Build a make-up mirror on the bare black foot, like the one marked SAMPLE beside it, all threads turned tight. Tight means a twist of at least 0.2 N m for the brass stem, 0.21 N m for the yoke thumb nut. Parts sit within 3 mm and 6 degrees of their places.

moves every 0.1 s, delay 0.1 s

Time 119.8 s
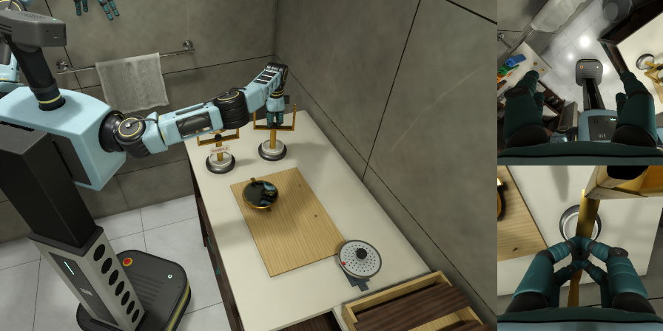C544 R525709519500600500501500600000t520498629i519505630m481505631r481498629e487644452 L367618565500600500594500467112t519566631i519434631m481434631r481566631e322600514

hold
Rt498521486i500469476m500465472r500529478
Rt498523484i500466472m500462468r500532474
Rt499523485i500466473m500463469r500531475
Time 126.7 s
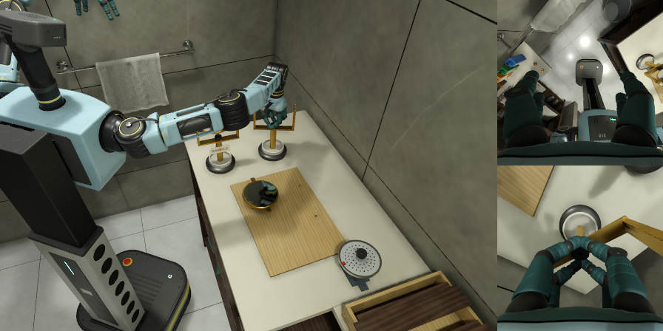C544 R525709519500600500440500580000t520496630i519505631m481505630r481499629e487646452 L367618565500600500594500467112t519566631i519434631m481434631r481566631e322600514

R498498499500578500500
R498498499500558500500r500532474
hold
hold
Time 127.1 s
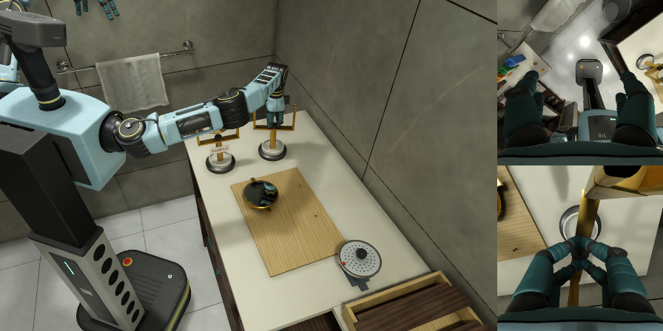C544 R525709519499600500505500600000t520496630i519505631m481505630r481499629e487644452 L367618565500600500594500467112t519566631i519434631m481434631r481566631e322600514

Rt499520488i500469478m500472480r500526481
Rt499518489i500472481m500475483r500523484
hold
Rt499518490m500475484r500523485
R498498499500498499500t499511494i500481488m500483490r500515491
R498498499500493499500t499498499i500498497m500499498r500498499
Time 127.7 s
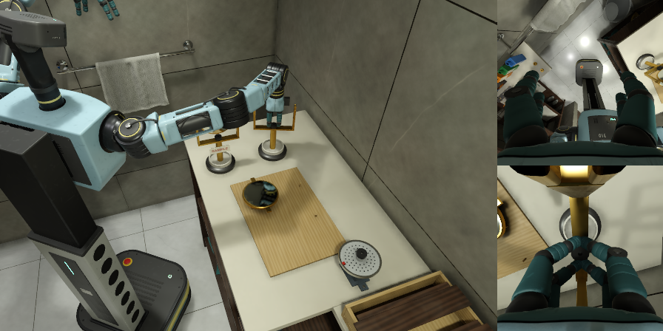C544 R525709519499600500508500600000t520496630i519505631m481505630r481499629e487644452 L367618565500600500594500467112t519566631i519434631m481434631r481566631e322600514

R498498499500481500500t499488501i500510500m500510501r500486502
R498498499500468500500t499488501i500511500m500513501r500484502
R498498499500451500500i500511501m500514502r500483502
R498499499500437500500i500507501m500507501r500491501
